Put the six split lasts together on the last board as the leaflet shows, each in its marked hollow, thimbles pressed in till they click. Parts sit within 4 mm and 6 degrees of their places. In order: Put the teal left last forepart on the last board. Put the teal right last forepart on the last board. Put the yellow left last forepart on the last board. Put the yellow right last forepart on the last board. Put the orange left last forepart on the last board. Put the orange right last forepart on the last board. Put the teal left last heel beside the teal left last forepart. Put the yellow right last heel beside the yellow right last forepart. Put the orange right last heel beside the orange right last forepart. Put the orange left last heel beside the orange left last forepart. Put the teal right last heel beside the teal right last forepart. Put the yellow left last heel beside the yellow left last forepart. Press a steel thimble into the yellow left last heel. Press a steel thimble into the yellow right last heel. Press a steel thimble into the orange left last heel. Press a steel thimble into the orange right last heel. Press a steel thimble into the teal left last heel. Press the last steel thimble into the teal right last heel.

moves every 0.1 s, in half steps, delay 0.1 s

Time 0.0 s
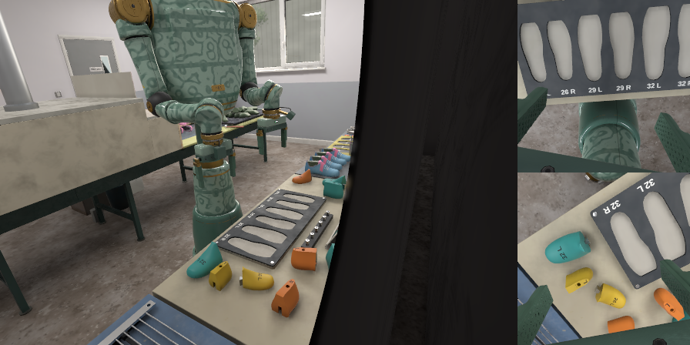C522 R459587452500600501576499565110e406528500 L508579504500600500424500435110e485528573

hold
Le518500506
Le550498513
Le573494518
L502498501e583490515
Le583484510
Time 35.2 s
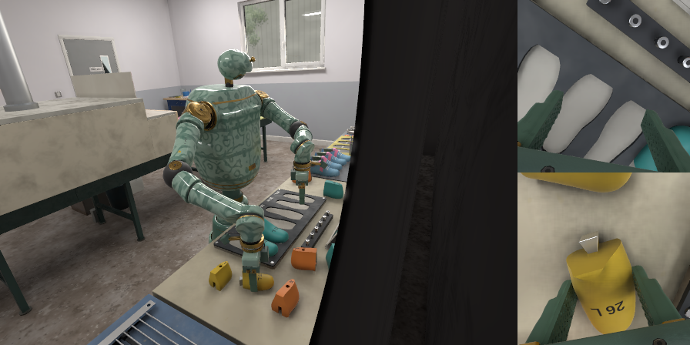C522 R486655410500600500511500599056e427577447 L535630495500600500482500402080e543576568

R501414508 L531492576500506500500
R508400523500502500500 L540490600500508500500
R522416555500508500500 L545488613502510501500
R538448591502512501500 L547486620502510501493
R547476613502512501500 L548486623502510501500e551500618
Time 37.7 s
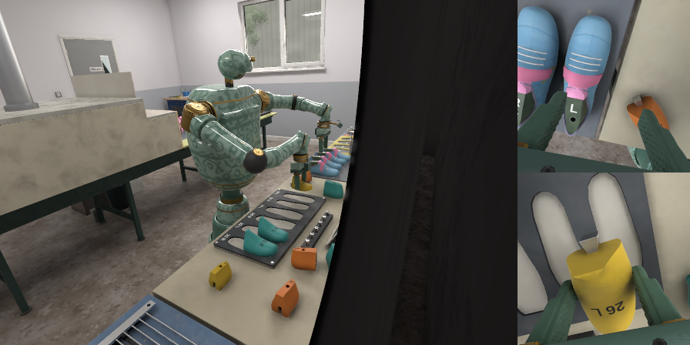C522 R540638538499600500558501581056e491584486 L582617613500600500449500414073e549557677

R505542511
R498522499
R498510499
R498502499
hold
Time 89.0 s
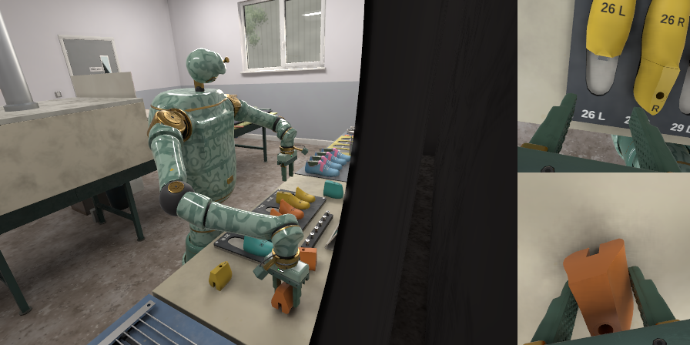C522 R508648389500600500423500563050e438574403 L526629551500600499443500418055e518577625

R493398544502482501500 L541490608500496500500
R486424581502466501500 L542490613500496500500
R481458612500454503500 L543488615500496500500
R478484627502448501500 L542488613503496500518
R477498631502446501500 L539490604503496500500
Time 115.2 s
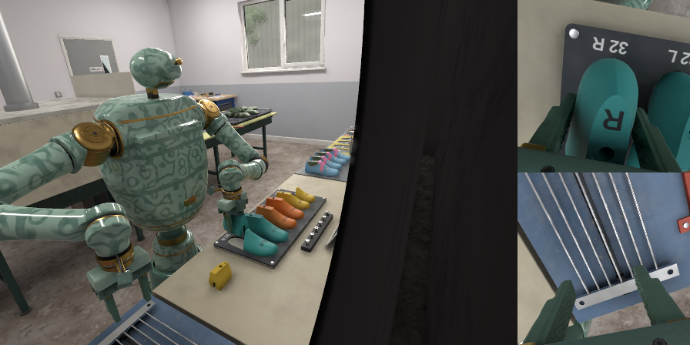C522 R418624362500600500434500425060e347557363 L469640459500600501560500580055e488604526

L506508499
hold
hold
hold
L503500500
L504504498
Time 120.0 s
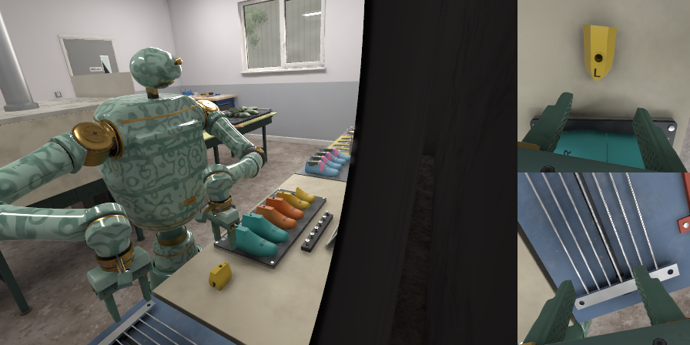C522 R418624362500600500434500425060e347557363 L463630421500600501421499561062e486582489

L496532485498480499500
L500524497
hold
L500500500
hold
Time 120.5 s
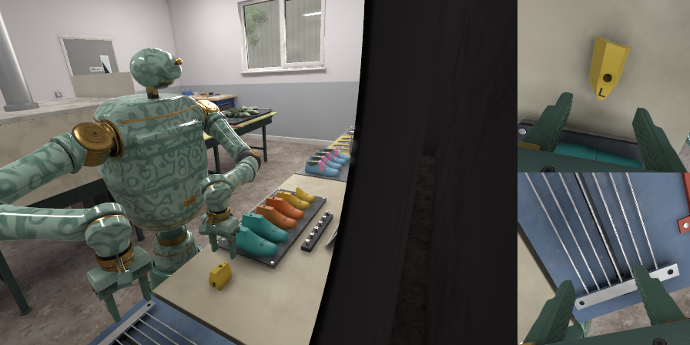C522 R418624362500600500434500425060e347557363 L462634419500600500416500554062e483584488

L498502499
L495514494
L489530485
L483548476
L483560473
L488564479
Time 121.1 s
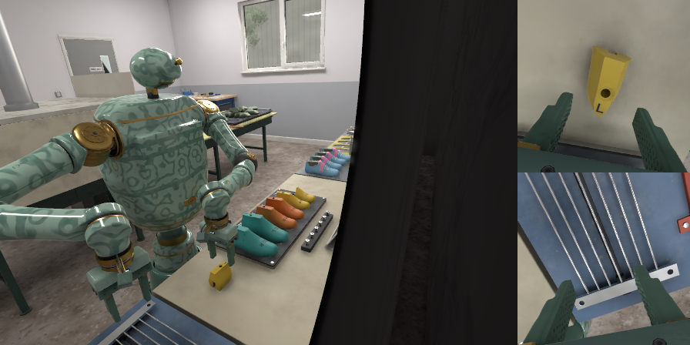C522 R418624362500600500434500425060e347557363 L460642415500600501416500554062e476587484

L494560488
L496546495
L498528499497500500492
L499514502
L502504501498500499500
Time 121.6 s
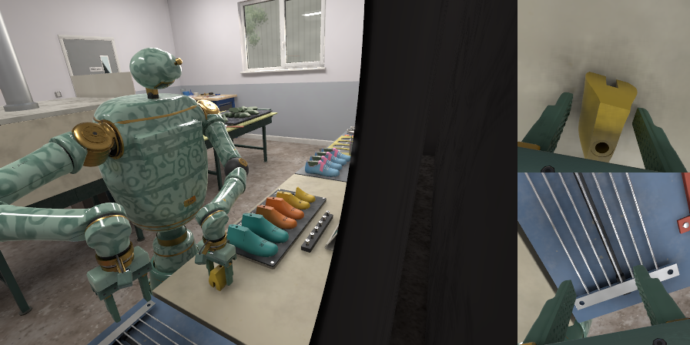C522 R418624362500600500434500425060e347557363 L459654413500600500416500554054e471590483

hold
L500498500500500500483
hold
hold
hold
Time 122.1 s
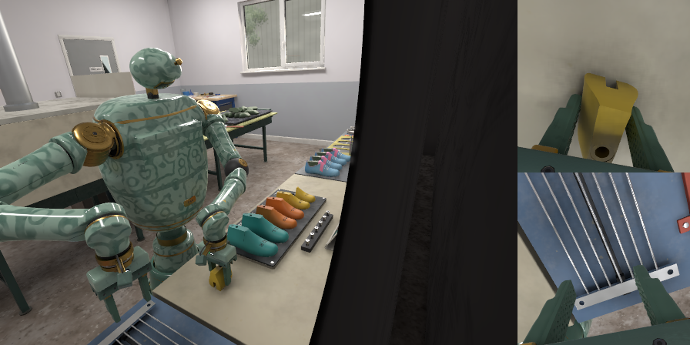C522 R418624362500600500434500425060e347557363 L459654413500600500416500554045e471590483

hold
L499500502500500500490
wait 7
L499476502
L499448502
L502414501
L506396509500496500500
L519398538500486500500
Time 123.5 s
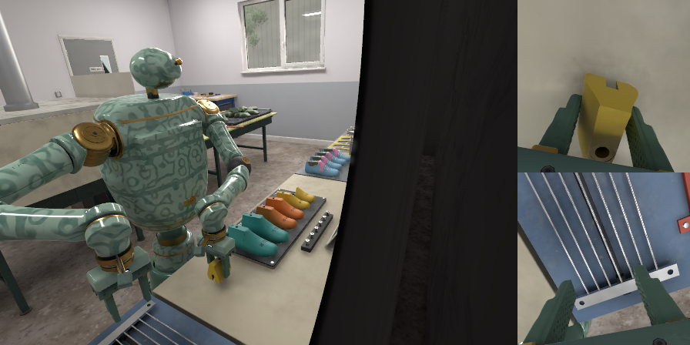C522 R418624362500600500434500425060e347557363 L459642413500600499416500554045e477586484

L533420570502476501500
L548456598502468501500
L555482613503462500500
L556498618504460501500
L556500621503458502500
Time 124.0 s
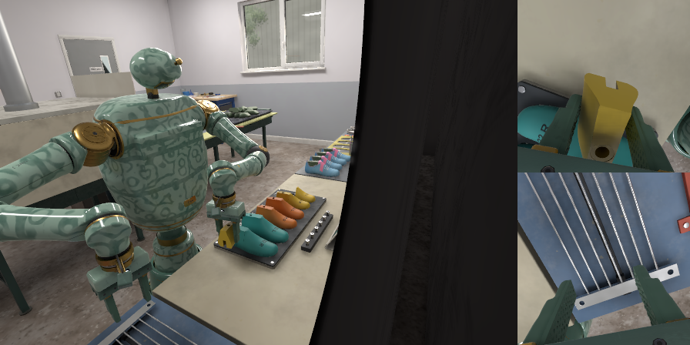C522 R418624362500600500434500425060e347557363 L469628435501600498405501531045e498583504

L556500621502458501500e553494619
L557500620502460501500e539494624
L557500620502460501500e530488627
L557500620503458500500e520484630
L556502621503458500500
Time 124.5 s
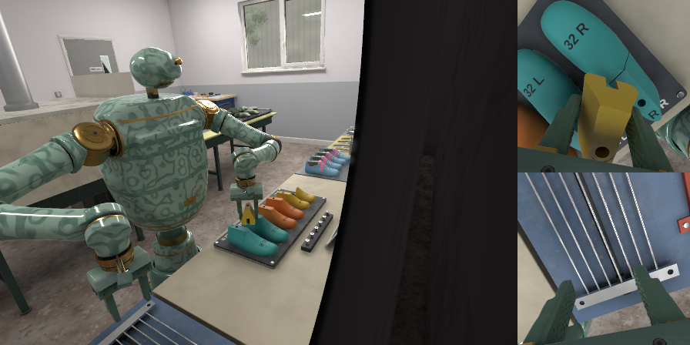C522 R418624362500600500434500425060e347557363 L484628465500600498400500495045e508580537

L556500621502458501500
L556500621502460501500
L559500621502458501500
L557500620500458500500
L557498620500460500500
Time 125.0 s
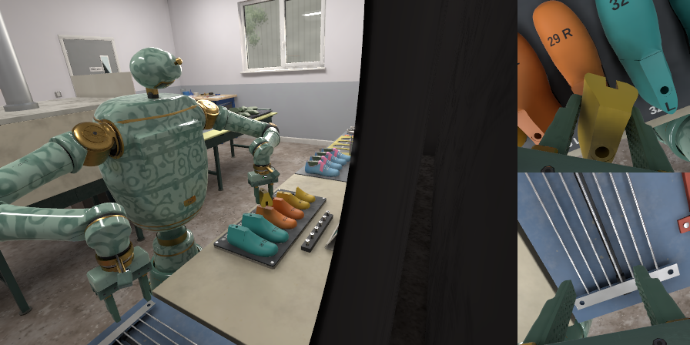C522 R418624362500600500434500425060e347557363 L499628496500600499409499458045e503572572

L554498620501460498500
L557500620501460498500
L556500618500460500500
L556500618500460500500
L557502617500460500500
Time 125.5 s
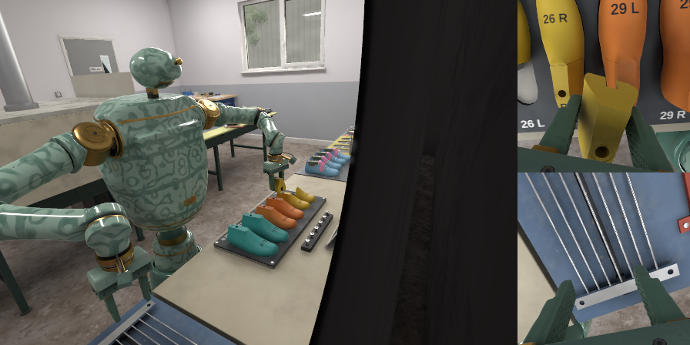C522 R418624362500600500434500425060e347557363 L513628527500600499430499429045e490555596

L556510611500462500500
L549536586500468500500
L540560553501478498500
L525560523
L512542504
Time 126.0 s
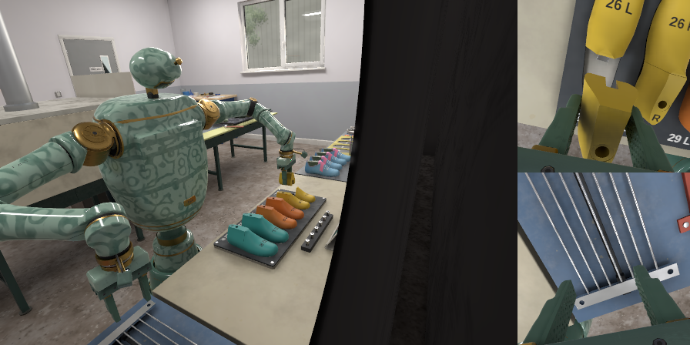C522 R418624362500600500434500425060e347557363 L526637549501600499452499412045e486551600

L502522497
L500508497500500500500
hold
hold
hold
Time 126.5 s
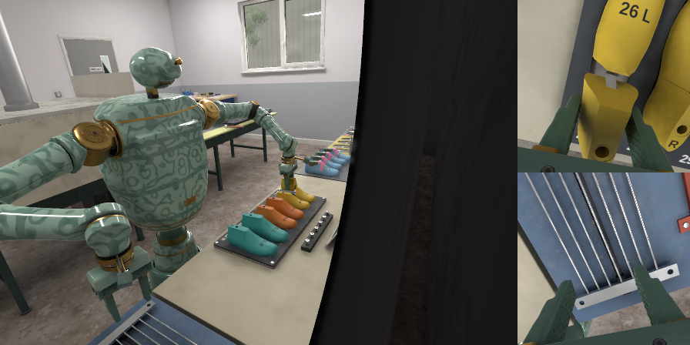C522 R418624362500600500434500425060e347557363 L527642548501600499452499412045e487553599

hold
hold
L501498498
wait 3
L498500499
L501504498
L502508497
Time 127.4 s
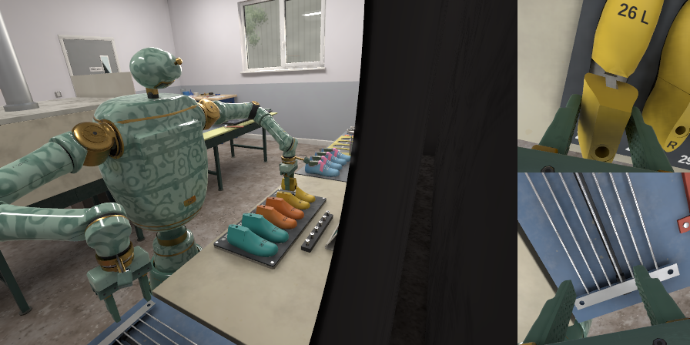C522 R418624362500600500434500425060e347557363 L527642548501600499452499412045e487554599

L504508498
L503508495
L503508495
L504508498501500498500
L503508500
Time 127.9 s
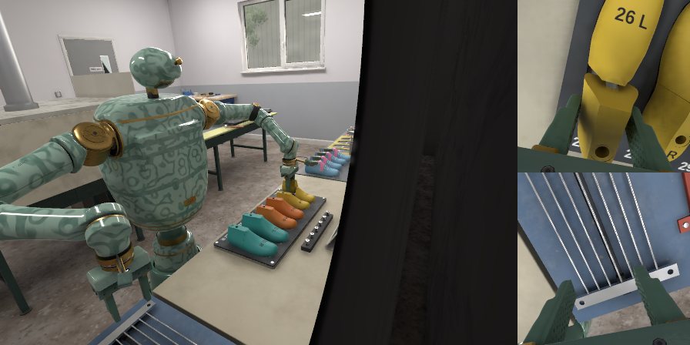C522 R418624362500600500434500425060e347557363 L528644547501600499452499412045e488556597

L500510500
L500510500
L500510500
L500508500
L500508500
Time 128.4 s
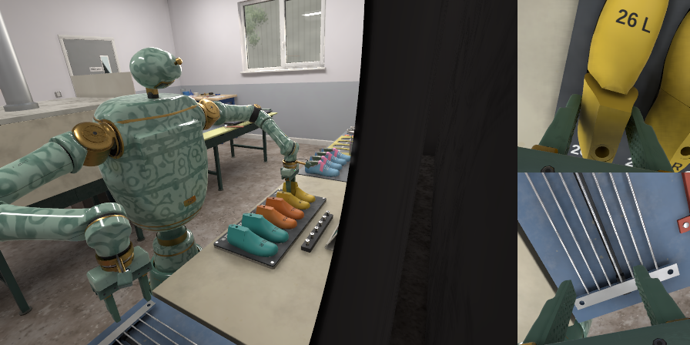C522 R418624362500600500434500425060e347557363 L529647547501600499452500412045e488557597

L500510500
L500510500
L500510500
L500508500
L500510500
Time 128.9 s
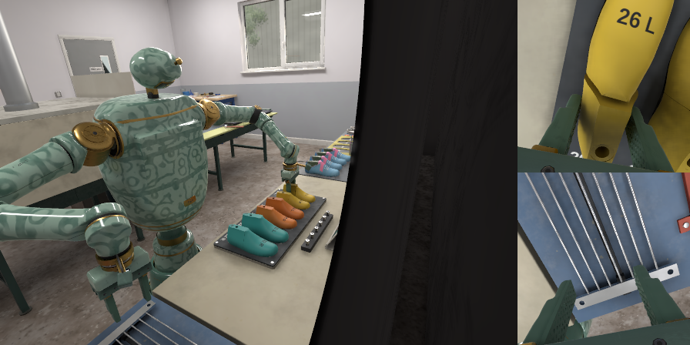C522 R418624362500600500434500425060e347557363 L529650547501600499452500412045e489559596

L500510500
L498510499
L498506499
L500498500
hold
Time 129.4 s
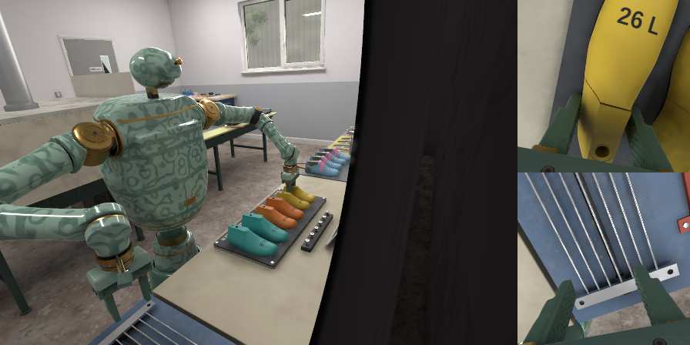C522 R418624362500600500434500425060e347557363 L529652547501600499452500412045e489560595

hold
hold
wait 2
L497500500500500500510
L497496500
L497478500
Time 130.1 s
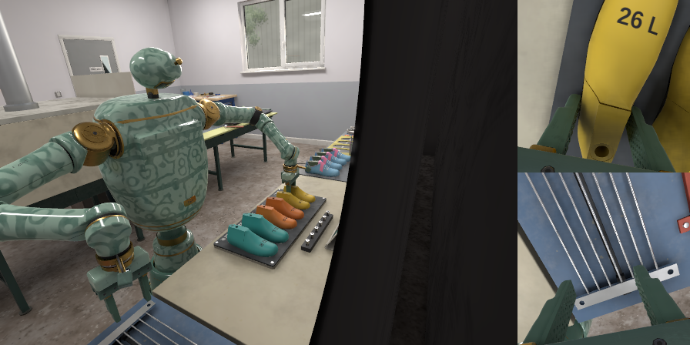C522 R418624362500600500434500425060e347557363 L529651547501600499452500412055e489560596

L500452500
L503424495
L510408485
L527420455
L545446427499502502500
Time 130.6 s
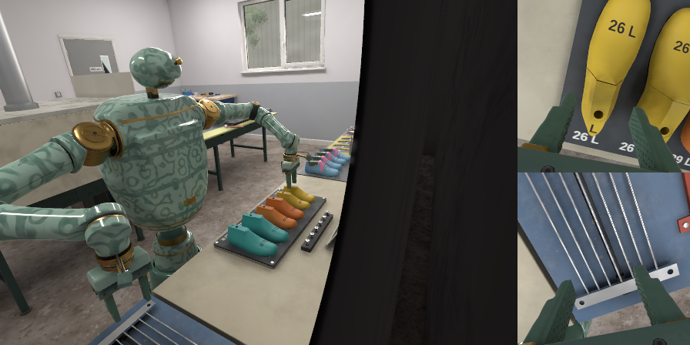C522 R418624362500600500434500425060e347557363 L531633543502600499452500412055e489554597

L559474404500504503500
L563492398502504501477
L563498395
L563498395500504500500
L563502395
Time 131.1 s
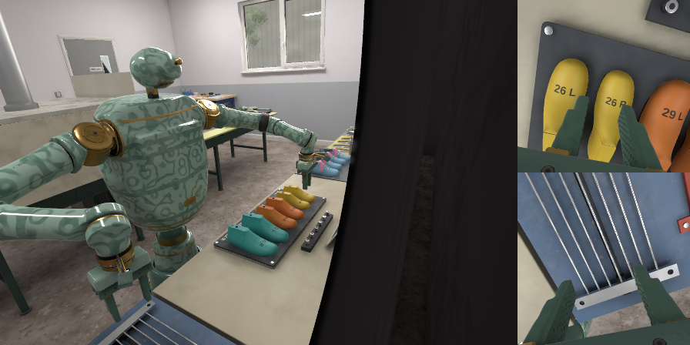C522 R418624362500600500434500425060e347557363 L547630517500600499449499414032e503568574

L560508398501504498500
L549528417
L536548440
L519550470
L508538489
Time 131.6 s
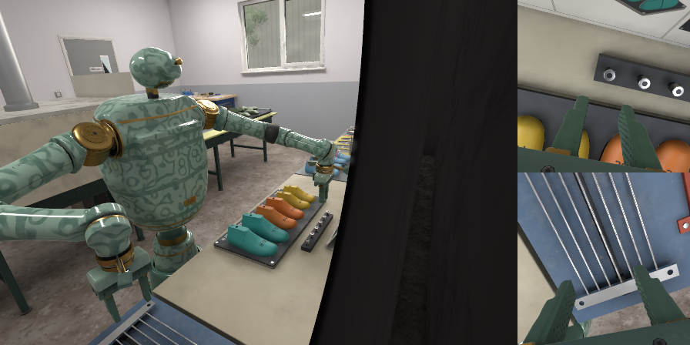C522 R418624362500600500434500425060e347557363 L558638498499600500448500415032e509575550

L503522500
hold
hold
L499500502500502500500
hold
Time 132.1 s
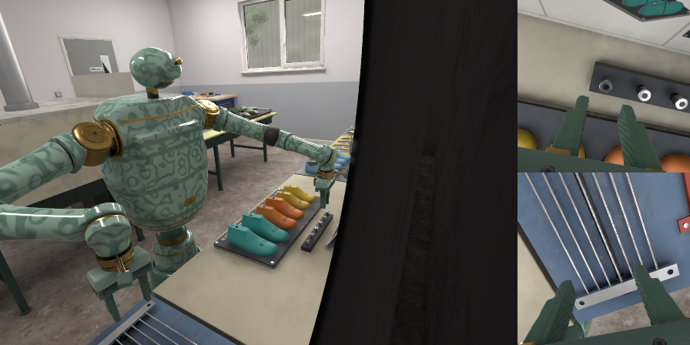C522 R418624362500600500434500425060e347557363 L559641498500600500447500415032e509576550

hold
L505508496
L513520492
L516528492
L515530493
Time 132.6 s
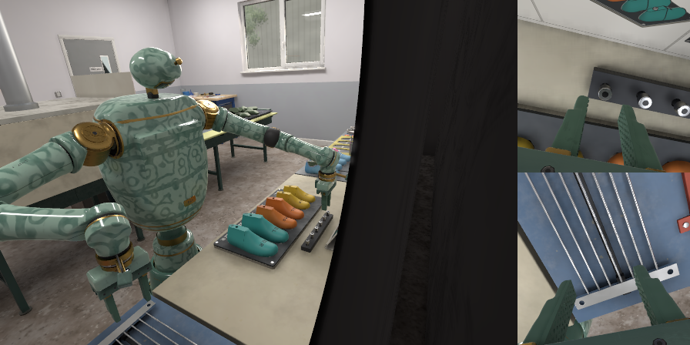C522 R418624362500600500434500425060e347557363 L561645497500600500447500415032e509577545

L508526496
L502518497498500499490
hold
hold
hold
